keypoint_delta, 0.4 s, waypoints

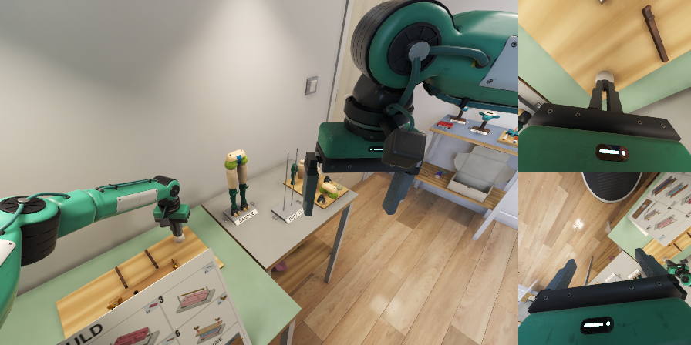R 131 238 259, 0 100 0, -100 0 -2, 110. L -301 684 601, 0 100 1, -100 0 4, 9. Base. Camera 1484, 0 57 82, 100 0 0

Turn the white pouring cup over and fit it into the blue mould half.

R488501510499500486499500501 L495486491514501500505499501 B500500500
